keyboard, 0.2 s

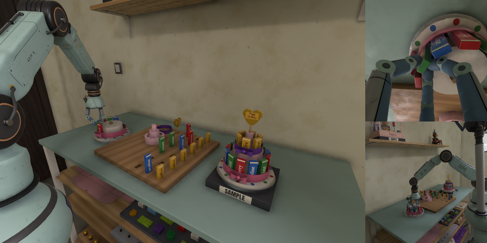R -460 344 927, -3 100 -1, 89 3 46, 6, tips 0 -15 146, 6 7 143, -5 7 143. Base. Camera 1286, 0 34 94, 100 0 0

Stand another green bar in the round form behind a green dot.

> x4 thumb 0 -3 2 index 3 2 3 middle -3 2 3
